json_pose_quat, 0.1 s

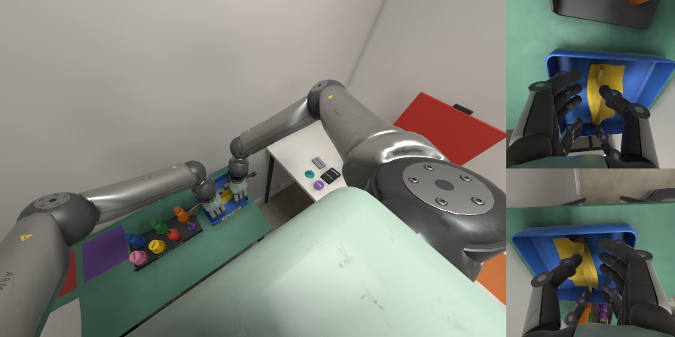R 488 -187 51, 12 10 -99, -99 -3 -12, 26, tips 0 -22 145, 23 21 147, 0 21 147, -23 21 147. L 480 -79 48, 13 -5 -99, 99 6 12, 26, tips 0 22 145, 23 -21 147, 0 -21 147, -23 -21 146. Base. Camera 117 -42 806, 48 -32 -82, -55 -83 0
{"right": {"position": [0.488, -0.187, 0.051], "rotation": [0.077, -0.717, 0.693, -0.009], "gripper": 0.026, "thumb": [0.000, -0.022, 0.145], "index": [0.023, 0.021, 0.147], "middle": [0.000, 0.021, 0.147], "ring": [-0.023, 0.021, 0.147]}, "left": {"position": [0.480, -0.079, 0.048], "rotation": [0.061, 0.687, 0.724, 0.026], "gripper": 0.026, "thumb": [0.000, 0.022, 0.145], "index": [0.023, -0.021, 0.147], "middle": [0.000, -0.021, 0.147], "ring": [-0.023, -0.021, 0.146]}, "base": [0.000, 0.000, 0.000]}

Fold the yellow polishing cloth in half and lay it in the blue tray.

{"right": {"position": [0.484, -0.186, 0.069], "rotation": [0.082, -0.716, 0.693, -0.012], "gripper": 0.044, "thumb": [0.000, -0.033, 0.145], "index": [0.023, 0.032, 0.147], "middle": [0.000, 0.032, 0.147], "ring": [-0.023, 0.032, 0.147]}, "left": {"position": [0.475, -0.079, 0.065], "gripper": 0.044, "thumb": [0.000, 0.033, 0.145], "index": [0.023, -0.032, 0.147], "middle": [0.000, -0.032, 0.147], "ring": [-0.023, -0.032, 0.147]}}
